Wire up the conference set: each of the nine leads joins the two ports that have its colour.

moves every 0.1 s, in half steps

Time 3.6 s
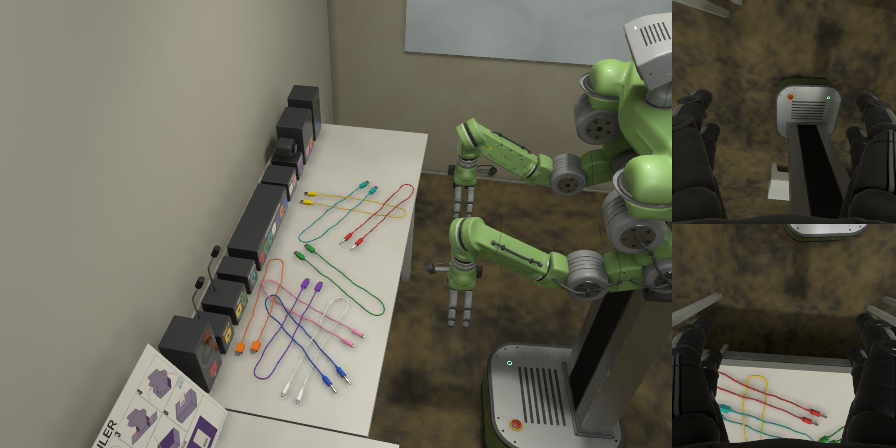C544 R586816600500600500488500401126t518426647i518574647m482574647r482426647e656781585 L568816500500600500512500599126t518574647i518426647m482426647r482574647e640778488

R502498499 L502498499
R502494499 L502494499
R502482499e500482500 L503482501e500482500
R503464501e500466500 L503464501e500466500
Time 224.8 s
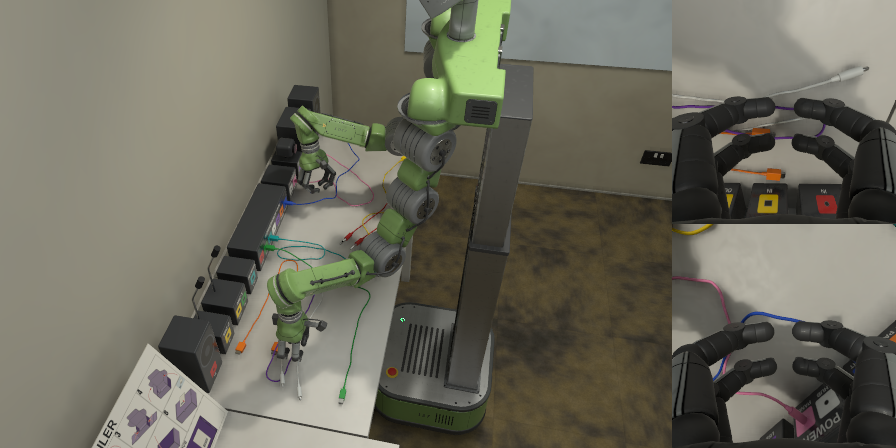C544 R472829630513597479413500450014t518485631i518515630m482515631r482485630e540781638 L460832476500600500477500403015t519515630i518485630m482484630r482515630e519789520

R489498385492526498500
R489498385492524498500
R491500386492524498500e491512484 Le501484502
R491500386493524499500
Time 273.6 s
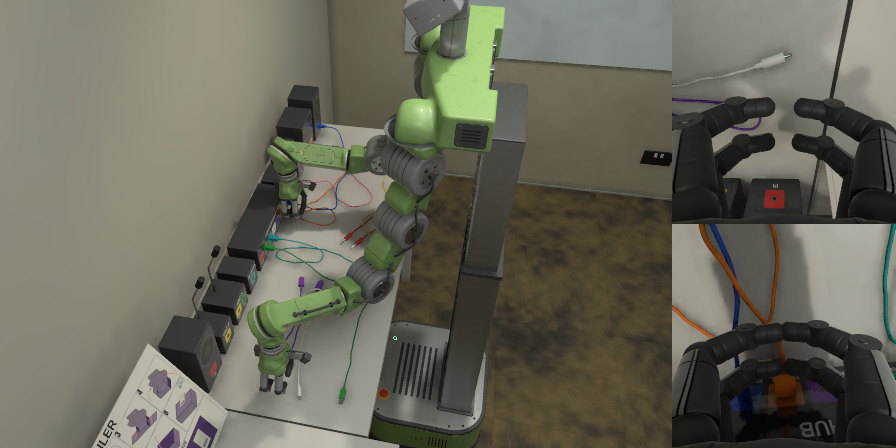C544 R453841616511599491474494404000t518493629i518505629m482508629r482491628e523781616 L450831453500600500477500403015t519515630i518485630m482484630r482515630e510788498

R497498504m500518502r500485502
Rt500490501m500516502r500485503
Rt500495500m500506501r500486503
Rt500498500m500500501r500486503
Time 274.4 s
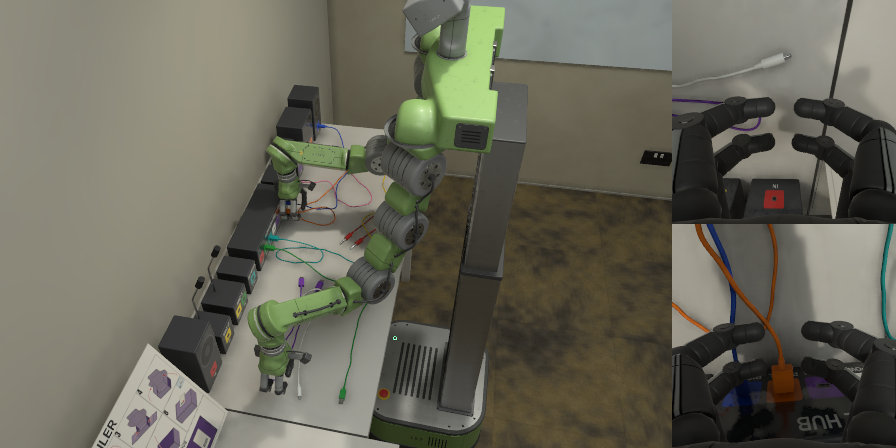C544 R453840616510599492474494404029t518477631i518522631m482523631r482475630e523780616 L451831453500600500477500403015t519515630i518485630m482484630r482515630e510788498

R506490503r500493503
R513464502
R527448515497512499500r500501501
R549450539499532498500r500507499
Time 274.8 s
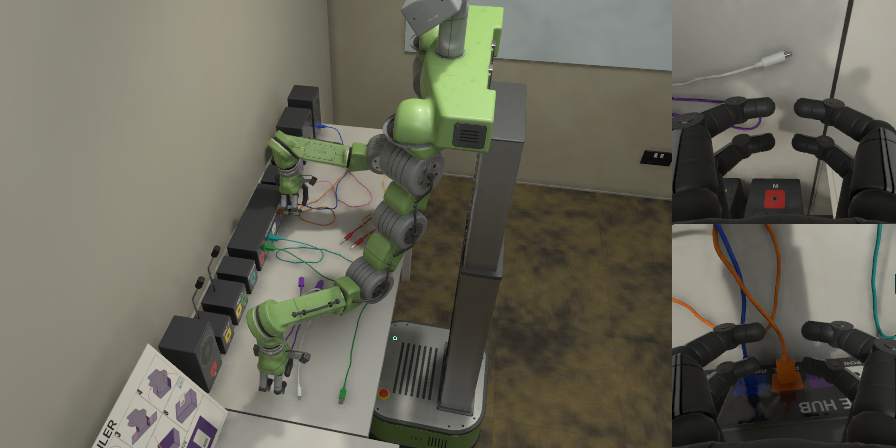C544 R455834617510599491471494404029t518477631i518522631m482523631r482469633e526780616 L450832453500600500477500403015t519515630i518485630m482484630r482515630e510788498

R565466562500548496500r500508498
R564484579499556494500r500506498
R560496588499562494500
R555500591499568494500
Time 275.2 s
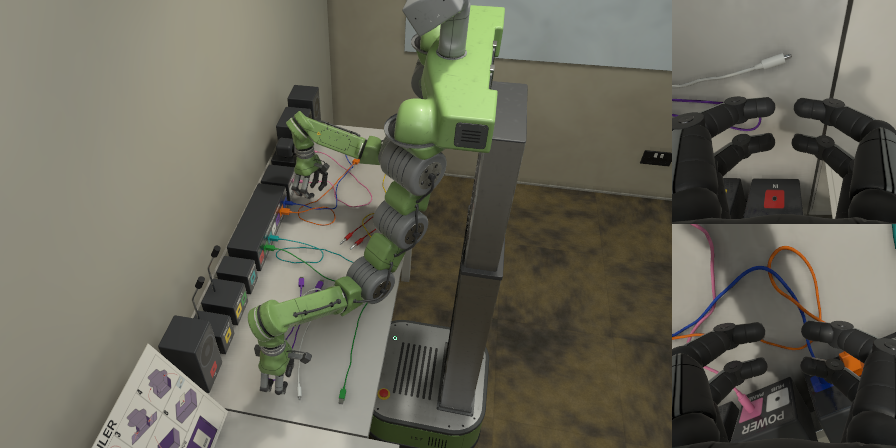C544 R467830630508599487441494420029t518477631i518522631m482523631r482476631e536781620 L451831453500600500477500403015t519515630i518485630m482484630r482515630e510788498

R552500590499572494500r500501500
R552500593497572495500
R550500594497572495500
R548500595497572495500
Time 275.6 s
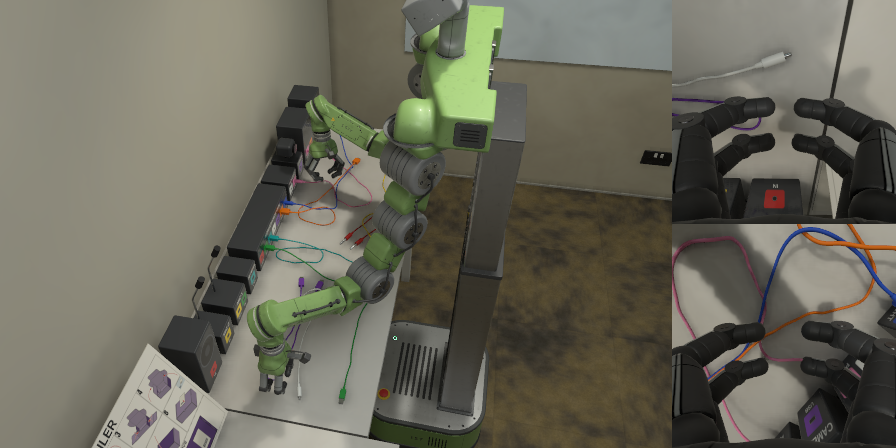C544 R478830649503598481408496462029t518478631i518522631m482523631r482477631e542783624 L450831453500600500477500403015t519515630i518485630m482484630r482515630e510788498

R549498596497572495500
R554500596495570496500
R557500594496566497500
R561500592496562497500
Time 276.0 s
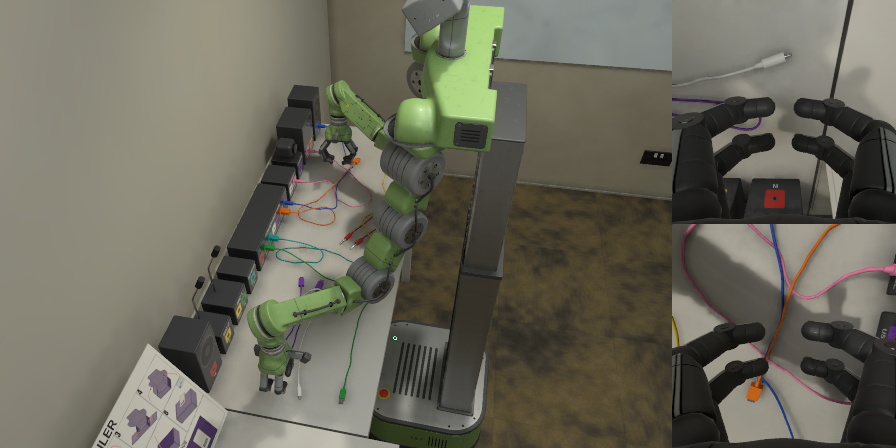C544 R488830670495597478401498515029t518478631i518522631m482523631r482477631e544784630 L450831453500600500477500403015t519515630i518485630m482484630r482515630e510788498

R557514582497556499500e512502525
R550542568499548498500
R533560548499532498500
R514564522502514499500
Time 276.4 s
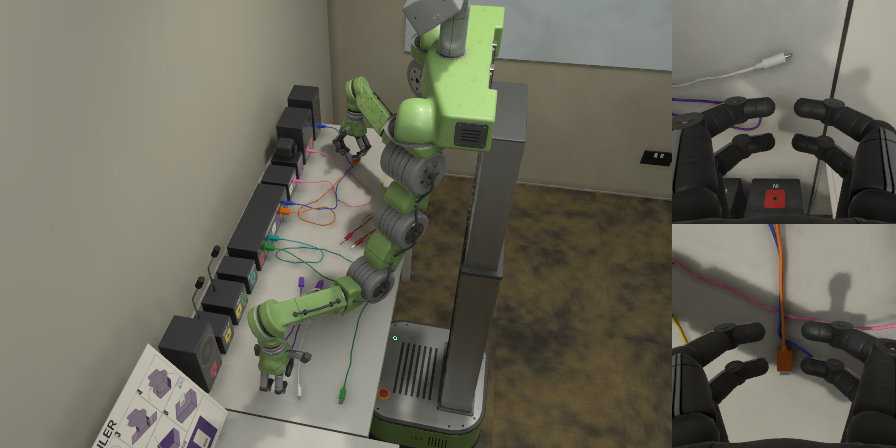C544 R500837687487597478415501553029t518477631i518522631m482523631r482477631e546786635 L451831453500600500477500403015t519515630i518485630m482484630r482515630e510788498

R504550503
R501522497
hold
hold
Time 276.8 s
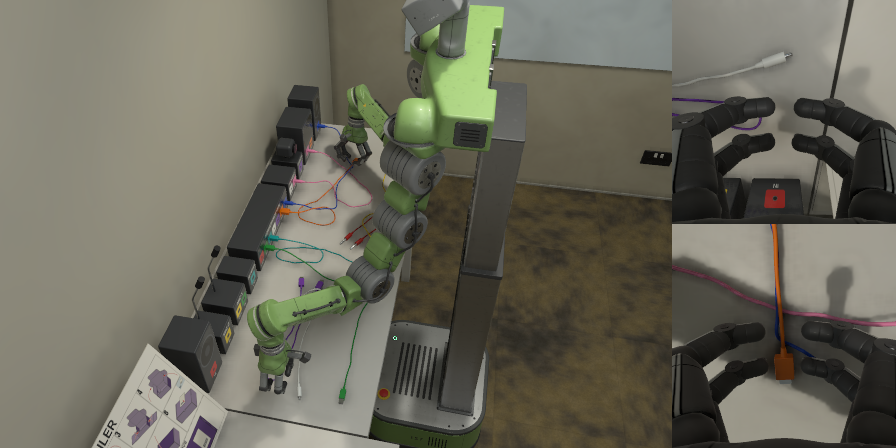C544 R500844688487597479416500555029t518477631i518522631m482523631r482477631e547788634 L450831453500600500477500403015t519515630i518485630m482484630r482515630e510788498

hold
hold
R500500500
hold
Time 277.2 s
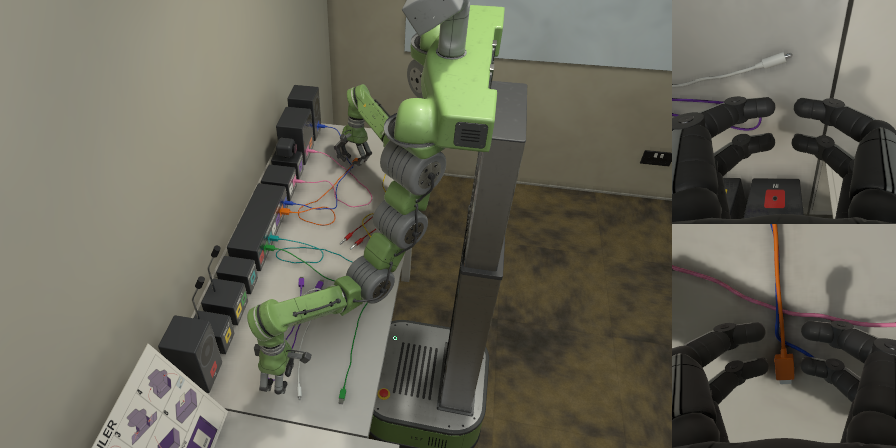C544 R500844688487597480416500554029t518477631i518522631m482523631r482477631e547788634 L450831453500600500477500403015t519515630i518485630m482484630r482515630e510788498

R501500497
hold
hold
hold
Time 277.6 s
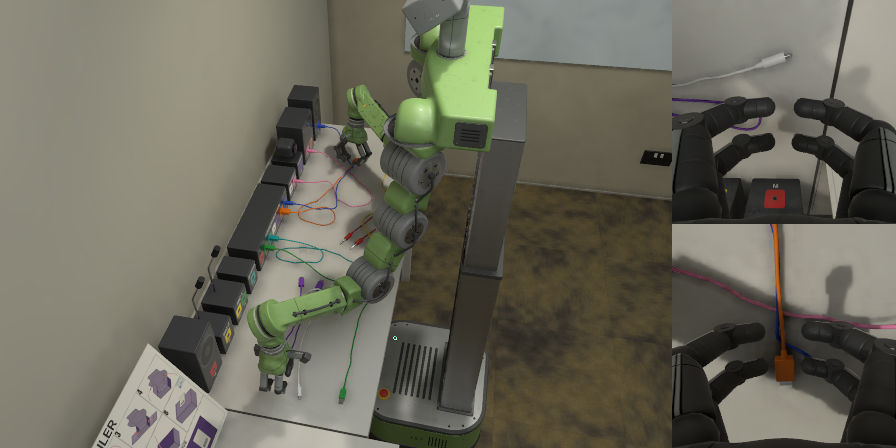C544 R500844687487597480416500554029t518477631i518522631m482523631r482477631e547788634 L450831453500600500477500403015t519515630i518485630m482484630r482515630e510788498

R508506510498498501500
R511512516498494501500
R511516516
R510518510
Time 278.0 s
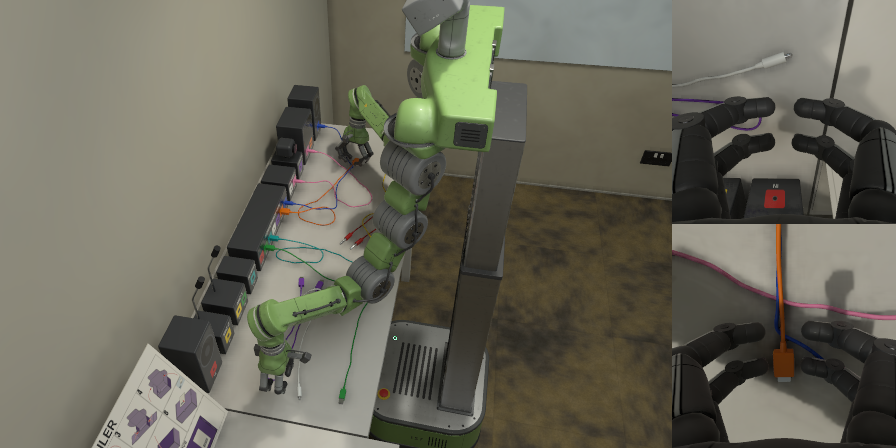C544 R502847690487597478415500552029t518477631i518522631m482523631r482477631e546788636 L450831453500600500477500403015t519515630i518485630m482484630r482515630e510788498

R507520505
R504516503501498502500
R503510501
hold
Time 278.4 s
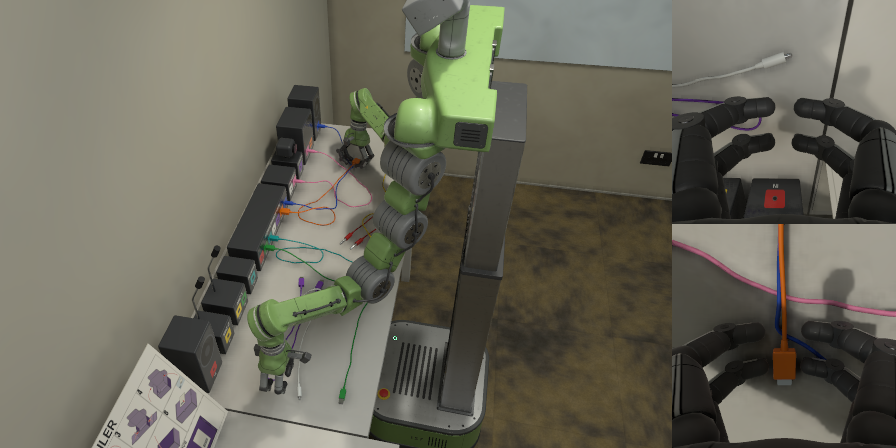C544 R502849691487597479414500551029t518477631i518522631m482523630r482478630e547788636 L450831453500600500477500403015t519515630i518485630m482484630r482515630e510788498

hold
hold
Rt500505500i500495500m500495500r500505500
hold
R502502499500500500500i500495500
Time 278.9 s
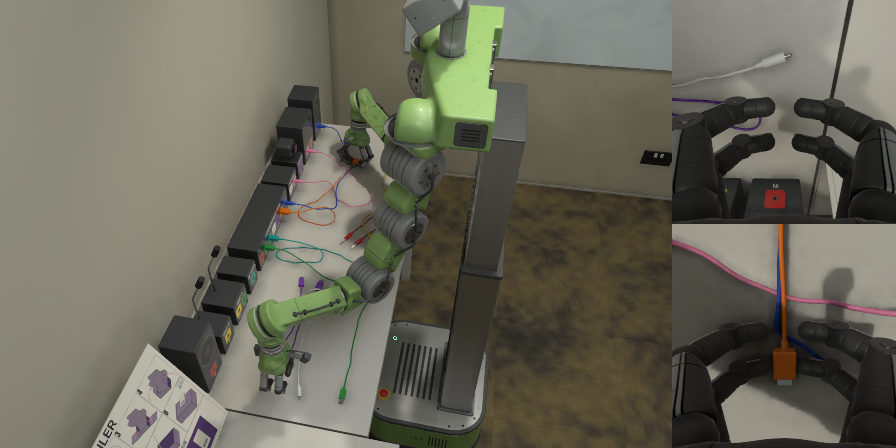C544 R503850691487597479414500551022t518481631i518519631m482520630r482481630e547788636 L450831453500600500477500403015t519515630i518485630m482484630r482515630e510788498

Rt500503500i500495500m500495501r500504501
R502500499i500495500m500496501r500504501
Rt500503500i500495500m500500501r500499501
Rt500503500i500495500m500501500r500499500
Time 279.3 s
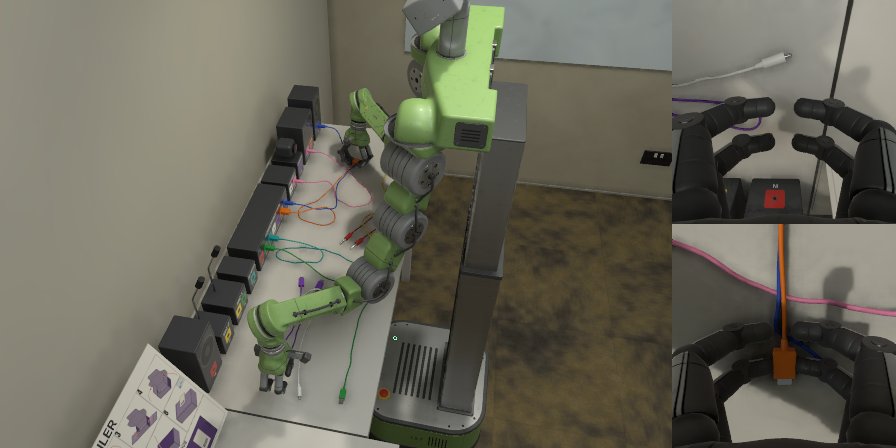C544 R502849691487597479414500551013t518485631i518513631m482517631r482483631e547788636 L451831453500600500477500403015t519515630i518485630m482484630r482515630e510788498

Rt500504500i500495500
Rt500504500i500495500
Rt500504500i500495500
Rt500504499i500495499
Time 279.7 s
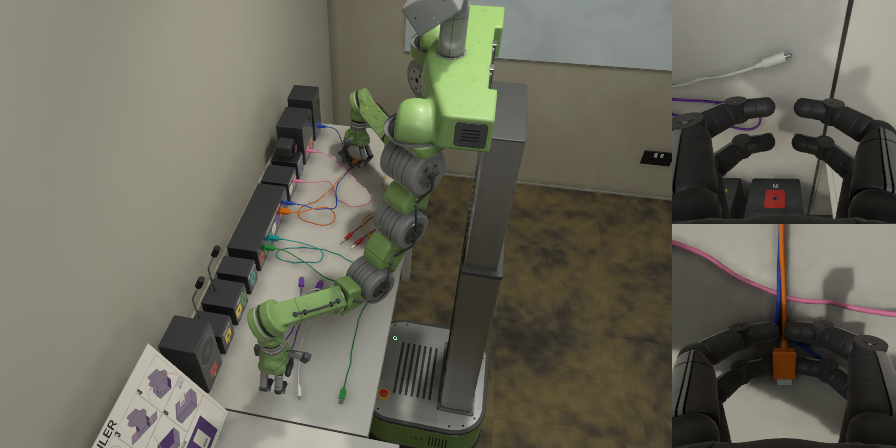C544 R502850691487597479414500551002t518489631i518508631m482518630r482482630e547788636 L450831453500600500477500403015t519515630i518485630m482484630r482515630e510788498

Ri500495499
Rt500503500i500495500
Rt500503500i500495500
Rt500503500i500495500
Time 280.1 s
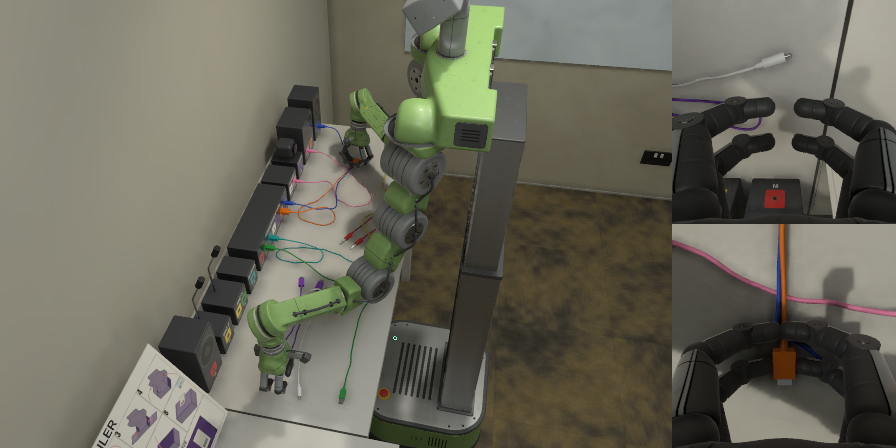C544 R502850691487597479414500551000t518491631i518504631m482518630r482482630e547788636 L450831453500600500477500403015t519515630i518485630m482484630r482515630e510788498

Rt500504499
Rt500505499
hold
Rt500505498
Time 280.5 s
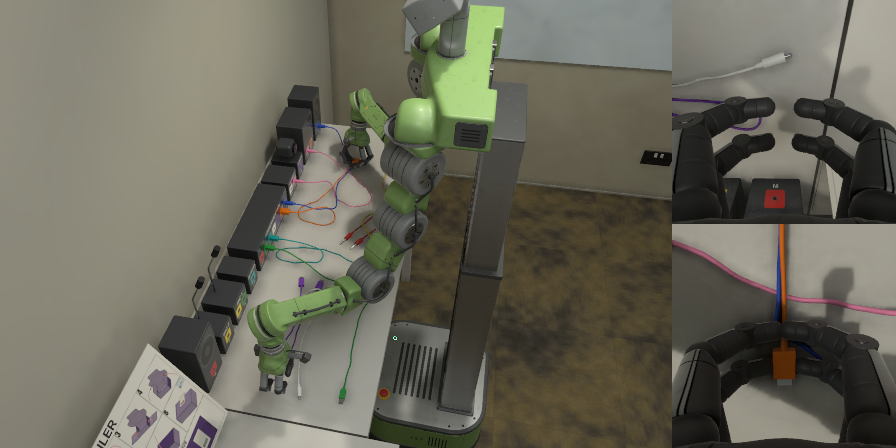C544 R502849691487597479414500551000t518492632i518504633m482518630r482482630e547788636 L450831453500600500477500403015t519515630i518485630m482484630r482515630e510788498

Rt500506498
hold
hold
Rt500506498
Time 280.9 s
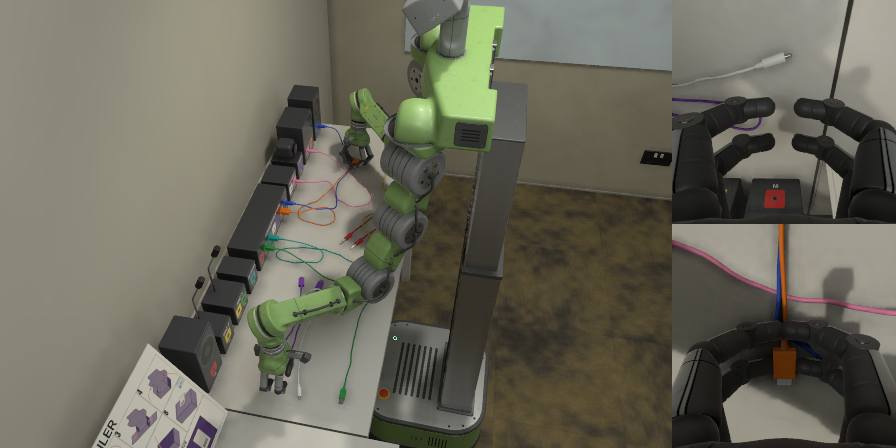C544 R503849690487597479414500551000t518494633i518505633m482518631r482482630e547788636 L451831453500600500477500403015t519515630i518485630m482484630r482515630e510788498

Rt500503497i500494496m500497499r500503499
Rt500508493i500485490m500489495r500511495
Rt500514488i500477482m500480489r500520489
R506496506500492500500t500518485i500473476m500475484r500524484
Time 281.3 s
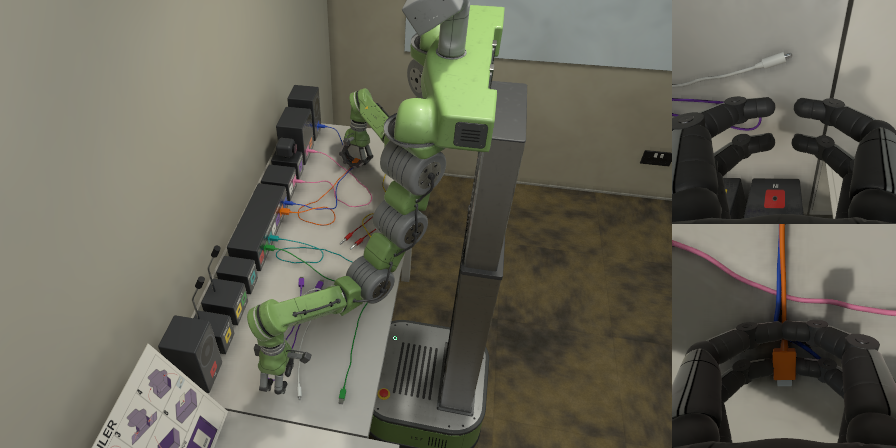C544 R503850690487597479414500551000t518494632i518504632m482516630r482484630e547788636 L450831453500600500477500403015t519515630i518485630m482484630r482515630e510788498

R517490514500474500500m500476484
R527488524500462500500
R534492532500456500500
R533500534500460500500
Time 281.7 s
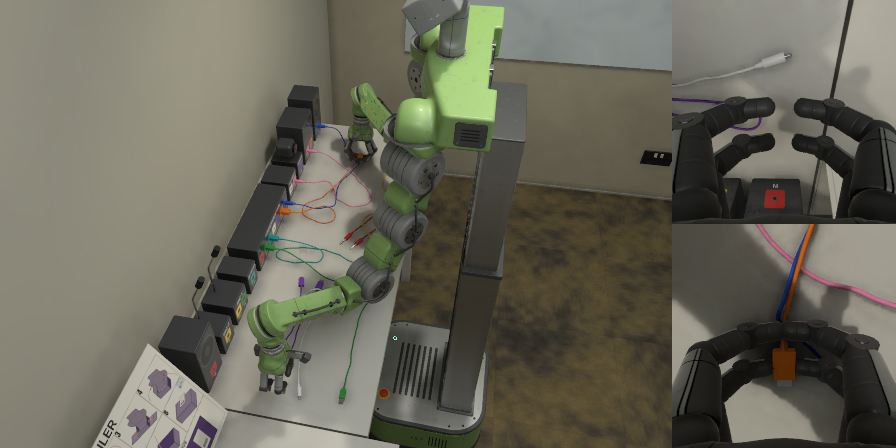C544 R508848696493597476403500525000t518494632i518505632m482516630r482484629e545786641 L450831453500600500477500403015t519515630i518485630m482484630r482515630e510788498

R529510532500472500500
R523512524502484499500
hold
hold
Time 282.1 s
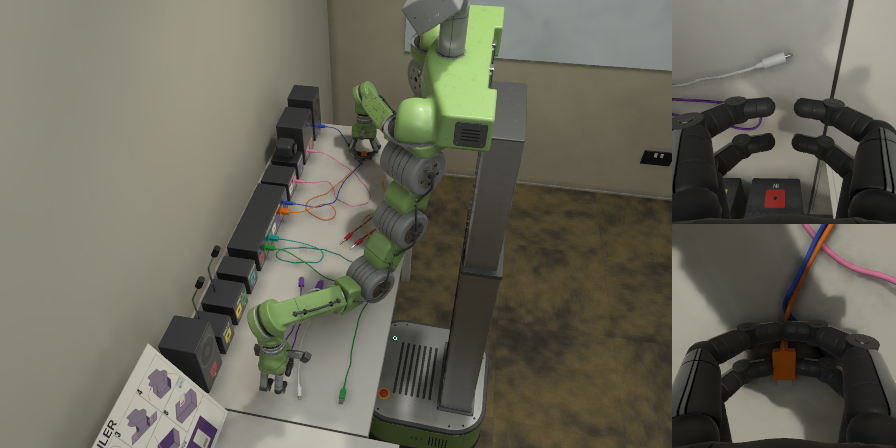C544 R512850700496597476401500514000t518494632i518505632m482516630r482484629e545784645 L450831453500600500477500403015t519515630i518485630m482484630r482515630e510788498

hold
R502500499t500515488i500476480m500479487r500521487
Rt500503494i500491491m500489494r500511494
Rt500489498i500511497m500502499r500498499
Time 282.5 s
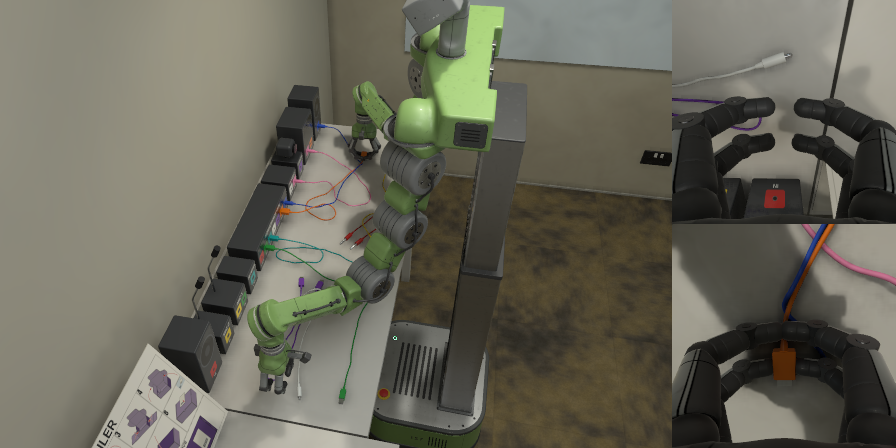C544 R512850700496597476401500515000t518493630i518504631m482516630r482484630e545784645 L450831453500600500477500403015t519515630i518485630m482484630r482515630e510788498

Rt500483501i500518499m500507501r500494501
Rm500508501r500492501
Rt500492501m500507502r500493502
Rm500506501r500494501
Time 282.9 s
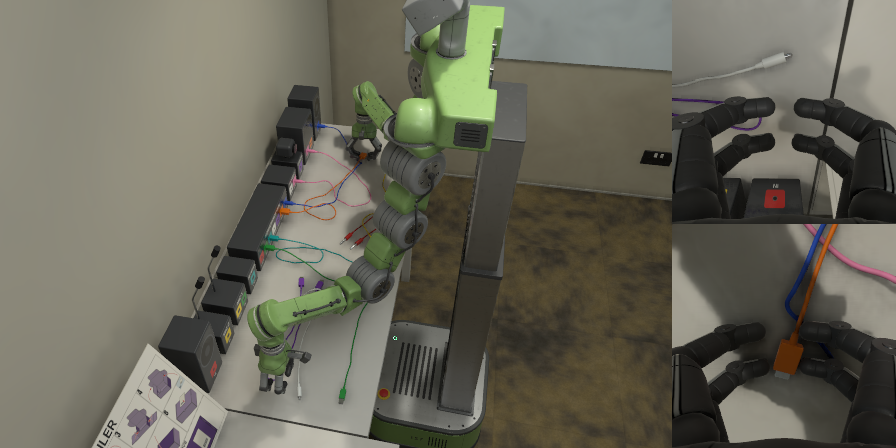C544 R512850700496597476401500515028t518478631i518521631m482522630r482478630e545784645 L450831453500600500477500403015t519515630i518485630m482484630r482515630e510788498

Rr500496502
Rm500503501
hold
Rm500501502
hold
R502494499503500501500m500500502
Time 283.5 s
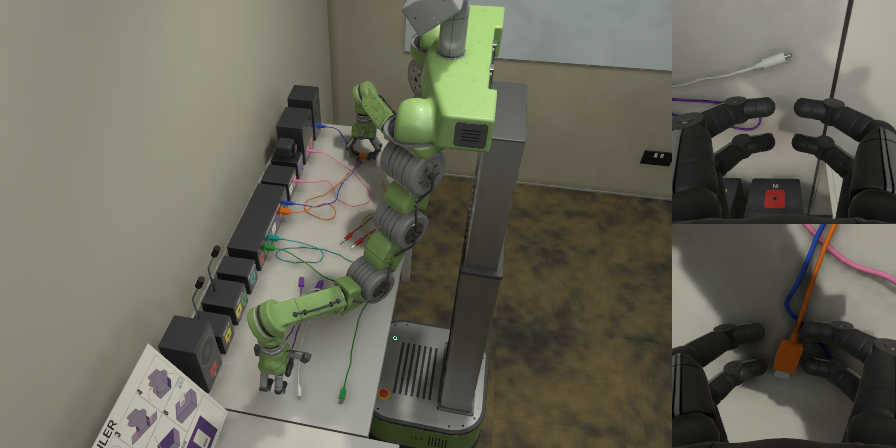C544 R512849700496597476401500515029t518477631i518522631m482524631r482476630e545784645 L450831453500600500477500403015t519515630i518485630m482484630r482515630e510788498

R503478498509500500500m500500501r500499502
R502466499515500498500m500498500r500501500
R502462499517500497500m500498499r500502499
R502470499512500498500m500498499r500502499
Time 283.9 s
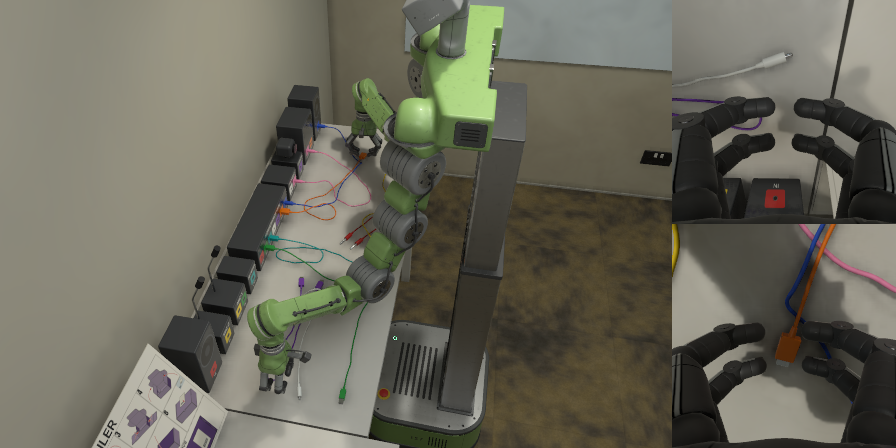C544 R512844700497599486401500515029t518477631i518522631m482524632r482476631e546785639 L450831453500600500477500403015t519515630i518485630m482484630r482515630e510788498

R502486499r500502499
hold
hold
hold
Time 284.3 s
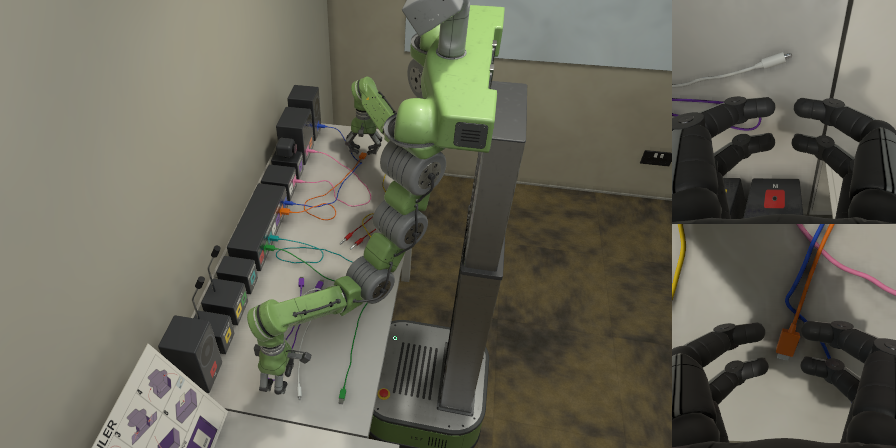C544 R512842700498599488401500515029t518477631i518522631m482523631r482477631e546785638 L450831453500600500477500403015t519515630i518485630m482484630r482515630e510788498

hold
R502478499500502500500t500505500i500495500m500495500r500505500
R499458494500506500500
R484458472502518499500i500495500m500495500r500505500
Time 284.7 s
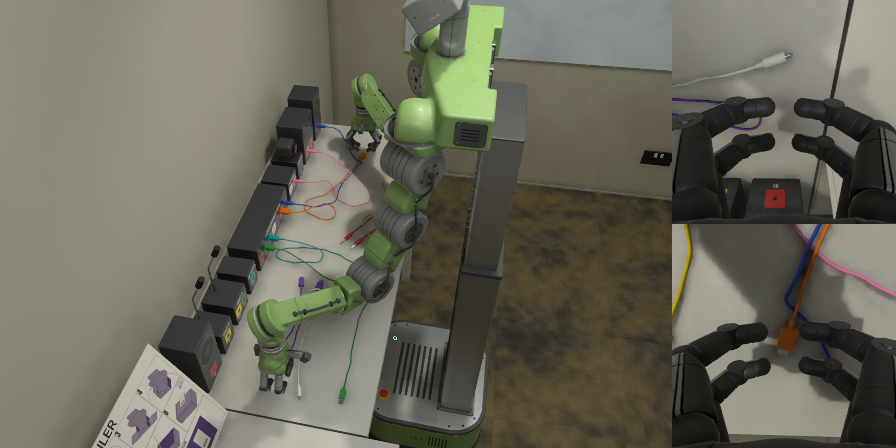C544 R512838700498599488401500517022t518481631i518519631m482520631r482480631e546784638 L450831453500600500477500403015t519515630i518485630m482484630r482515630e510788498

R468472451503532498500t500503500i500496500m500495500r500505500
R465502446503538498500
R471530452504536500500t500503500r500502500
R484544472503522501500t500502498i500493497m500493497r500506497
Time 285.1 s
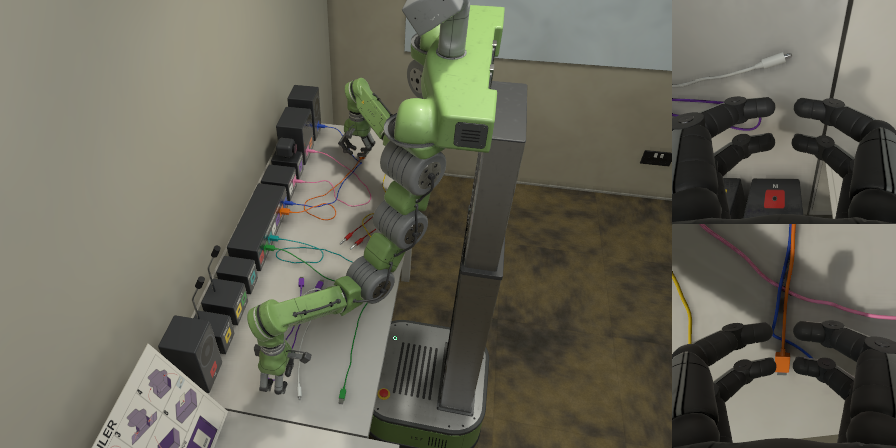C544 R505836691497600492407500538016t518484631i518516631m482516631r482485631e548788630 L451831453500600500477500403015t519515630i518485630m482484630r482515630e510788498

R499542494500508500500t500500499i500499500m500500499r500501500
R504526503t501500500m500501500r500499500
Rt500500501
R503500501
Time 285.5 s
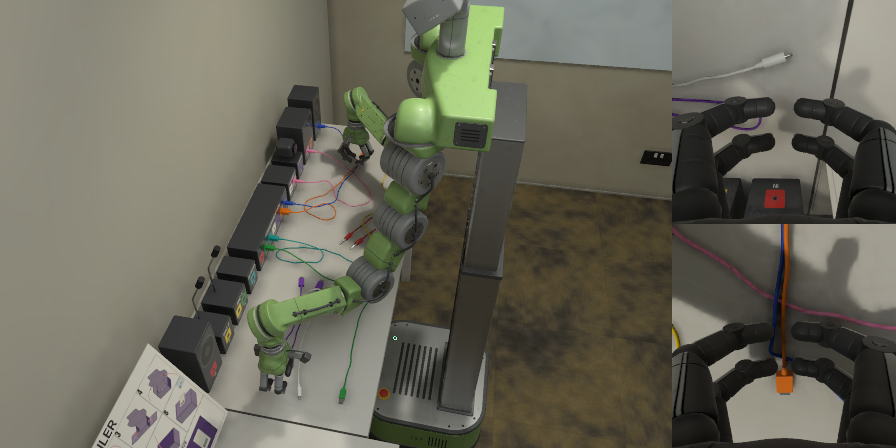C544 R504843688497600492410500544013t518485630i518514630m482514630r482486630e548789629 L450831453500600500477500403015t519515630i518485630m482484630r482515630e510788498

hold
R503500501i500501500
R509504511
R514508522
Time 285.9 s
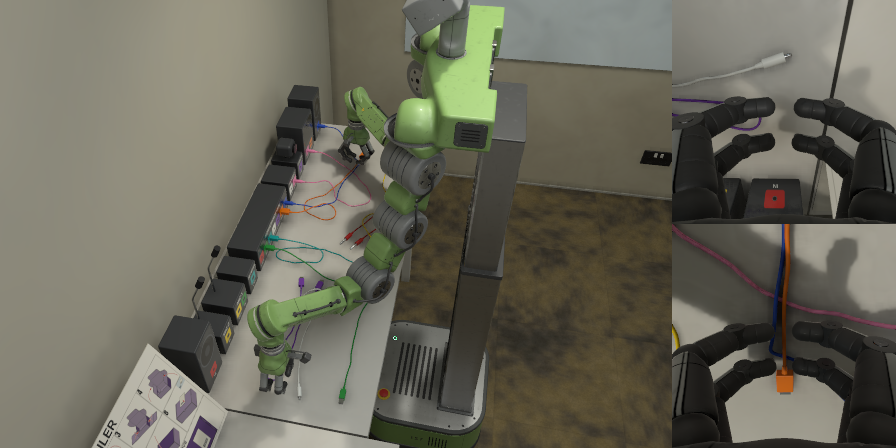C544 R505844689497600492410500544014t518485631i518515631m482515630r482485630e548789630 L450831453500600500477500403015t519515630i518485630m482484630r482515630e510788498

R514514524501500502500
R511520519
R509522511
R506520506502500499500
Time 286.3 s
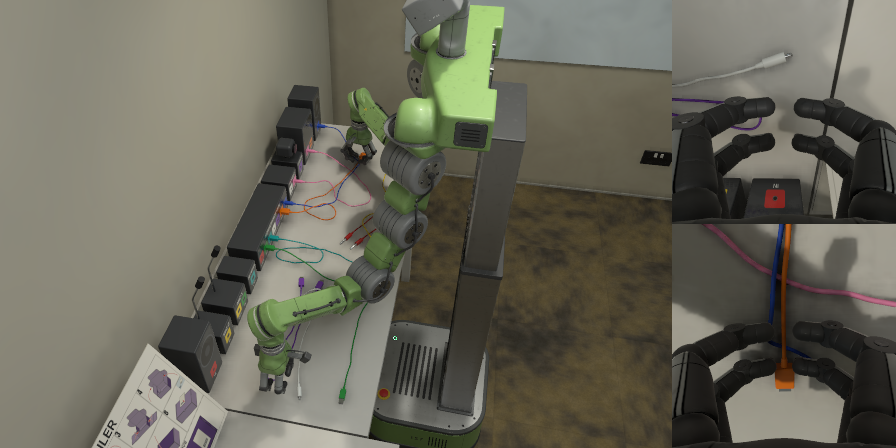C544 R507848693496600493410500544014t518485631i518515631m482515630r482485630e548789632 L450831453500600500477500403015t519515630i518485630m482484630r482515630e510788498

R503512501
hold
hold
hold
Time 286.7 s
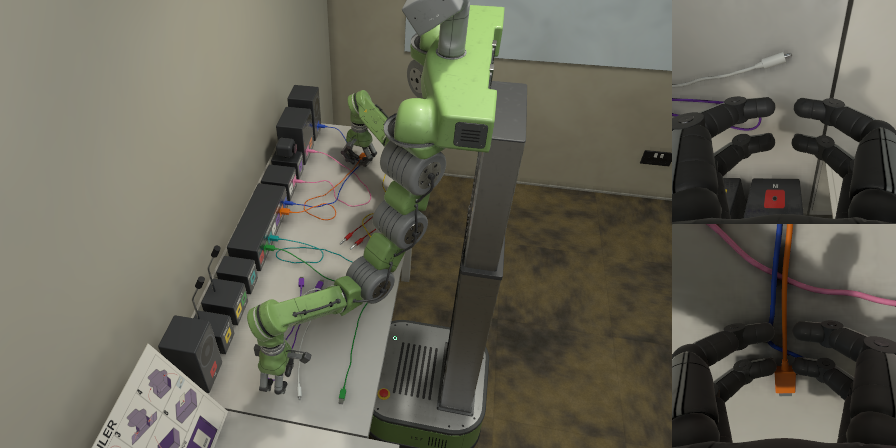C544 R507850694496600493410500544014t518485631i518515631m482515630r482485630e548790631 L450831453500600500477500403015t519515630i518485630m482484630r482515630e510788498

Rt500505500i500496500m500496500r500504500
Ri500495500m500495500
Rr500505500
Rt500504500i500495500m500495500r500505500
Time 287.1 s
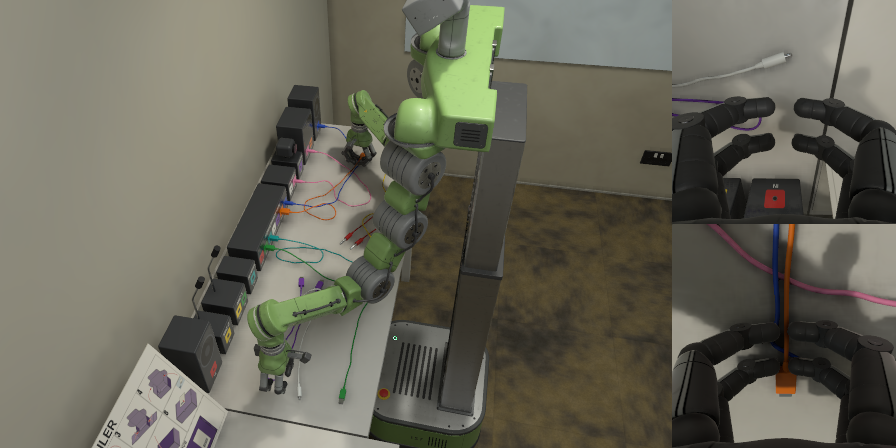C544 R507850694496600493410500544006t518489631i518511631m482511630r482488630e548790631 L450831453500600500477500403015t519515630i518485630m482484630r482515630e510788498

Ri500495500m500495500r500505500
Rt500503500i500495500m500495500r500505500
Rt500504500i500495500m500498500r500502500
Rt500504500i500495500m500500499r500500499
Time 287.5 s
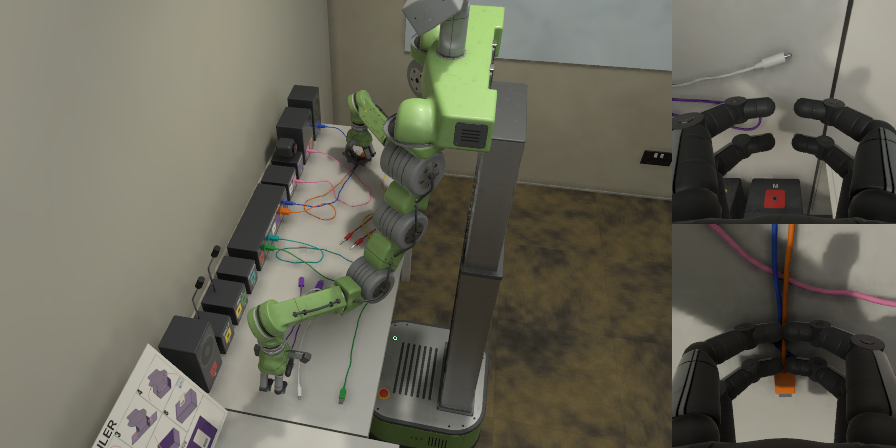C544 R507849694496600494410500544000t518493631i518506631m482508631r482491631e548790631 L450831453500600500477500403015t519515630i518485630m482484630r482515630e510788498

Rt500505499i500494499m500500499r500500499
Rt500505499i500494499
Rt500505499
Rt500502498i500496497m500498499r500502499
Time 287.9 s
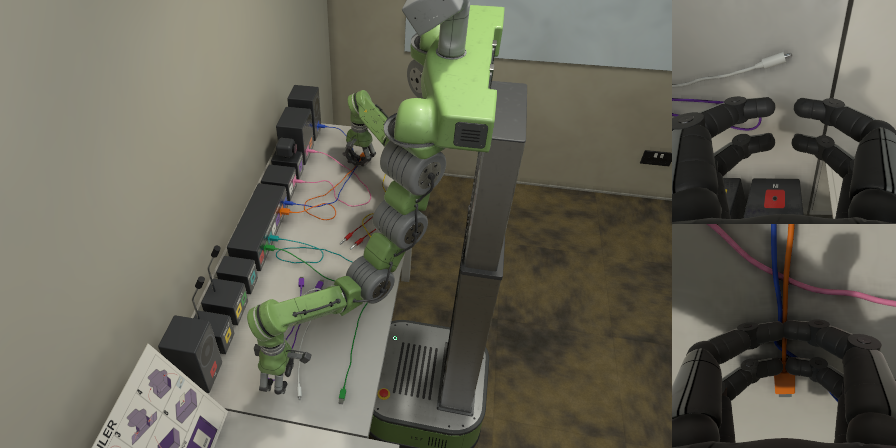C544 R507849694496600493410500544000t518494633i518506633m482509631r482491631e548790631 L450831453500600500477500403015t519515630i518485630m482484630r482515630e510788498

Rt500505496i500491494m500494497r500506497
Rm500493497r500507497
Rt500506496i500490494m500492496r500507496
Rr500508496
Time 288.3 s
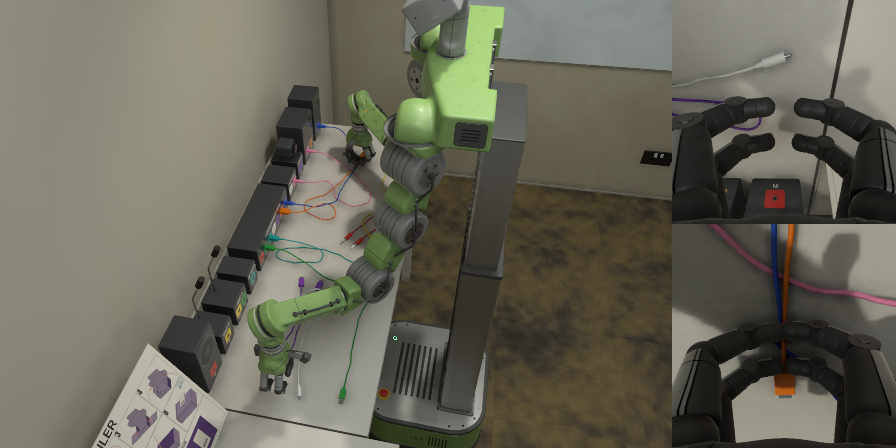C544 R507850694496600493410500544000t518495631i518505632m482508631r482491631e548790631 L450831453500600500477500403015t519515630i518485630m482484630r482515630e510788498

Rt500507495i500489493m500491495r500509495
Ri500488492
Rt501508495i500487492m500490494r500510494
Rm500489493r500511493
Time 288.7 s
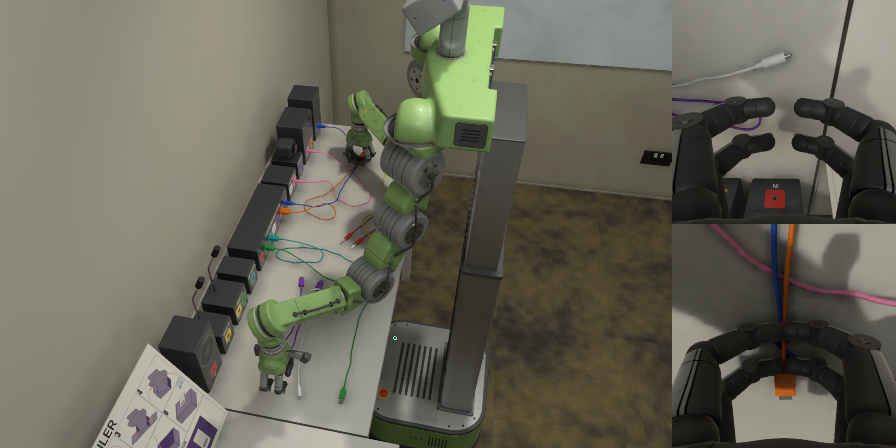C544 R507850694496600493410500544000t518495631i518505632m482508631r482492631e548790631 L450831453500600500477500403015t519515630i518485630m482484630r482515630e510788498

R503496501t500509494i500486491m500488493r500512493
R503488501i500485490m500487492
R502478499t500510493i500484489r500513492
R502468499i500483489m500486491r500514491
